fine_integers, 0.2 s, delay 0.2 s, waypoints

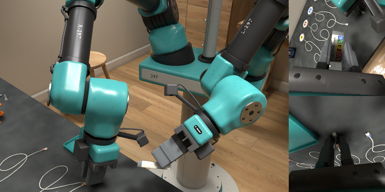R 741 -21 843, 22 -13 -97, 50 87 0, 16. L 695 127 925, 65 -56 -50, -70 -21 -68, 24. Camera 1086 300 1330, -75 -41 -52, -48 88 0
74140,-2065,84253,7420,27898,-1017,1559,69475,12715,92475,-18240,19137,-15117,2425

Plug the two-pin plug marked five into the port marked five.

74140,-2066,83653,7416,27891,-1011,1559,69486,12751,92385,-18389,19015,-15225,0
